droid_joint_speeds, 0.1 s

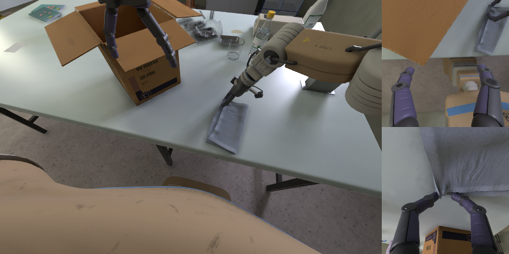R joints 96 -3 -119 48 -49 27 -13, 530 -34 784, 8 33 -94, -97 25 0, 23, tips 0 -20 146, 0 19 147. L joints 151 19 -119 100 -75 52 -106, 360 198 1063, 0 0 -100, 0 -100 0, 126, tips 0 75 146, 0 -74 147. Torso joints 405. Head 14 60. Camera 97 17 1256, 48 12 -87, 24 -97 0

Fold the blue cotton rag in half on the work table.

[0.00, 0.00, 0.00, 0.00, 0.00, 0.00, 0.00, 0.75, 0.000, 0.000, 0.000, 0.000, 0.000, 0.000, 0.00, 0.00, 0.00, 0.00, 0.00, 0.00, 0.00, 0.00, 0.000, 0.000, 0.000, 0.000, 0.000, 0.000, 0.000, 0.00, 0.00]
